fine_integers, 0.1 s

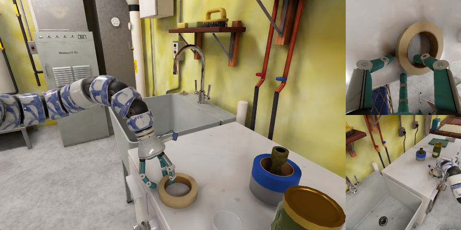R 552 -380 23, 11 -39 -91, -70 -69 21, 52, tips 0 -34 147, 29 17 146, -29 17 147. Camera 289 -797 465, 54 74 -40, 80 -60 -1
55182,-37995,2296,25952,-10249,3627,5160,0,-3389,14678,2940,1661,14640,-2918,1696,14673

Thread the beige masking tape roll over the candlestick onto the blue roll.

55163,-38040,2240,25956,-10248,3622,3025,0,-2189,14678,1940,1161,14640,-1818,1096,14673
